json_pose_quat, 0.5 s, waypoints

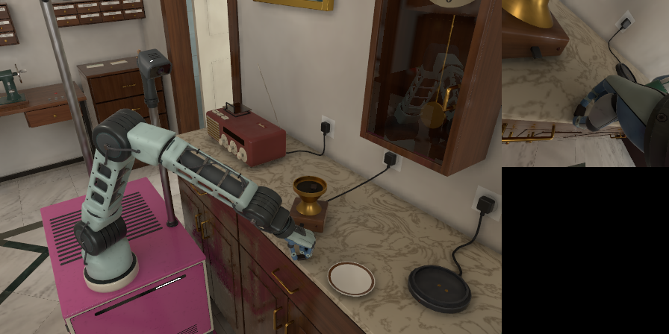R 802 380 12, 1 2 -100, 45 89 2, 13, tips 12 19 105, 14 52 104, 5 37 53, -8 34 48, -18 34 44. Camera 1435 -144 755, -76 44 -49, 52 85 -4
{"arm": {"position": [0.802, 0.380, 0.012], "rotation": [0.002, 0.232, 0.973, 0.012], "gripper": 0.013, "thumb": [0.012, 0.019, 0.105], "index": [0.014, 0.052, 0.104], "middle": [0.005, 0.037, 0.053], "ring": [-0.008, 0.034, 0.048], "little": [-0.018, 0.034, 0.044]}}

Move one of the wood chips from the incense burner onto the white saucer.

{"arm": {"position": [0.802, 0.383, 0.021], "rotation": [0.002, 0.232, 0.973, 0.013], "gripper": 0.000, "thumb": [0.014, 0.030, 0.102], "index": [0.014, 0.047, 0.103], "ring": [-0.008, 0.036, 0.047]}}
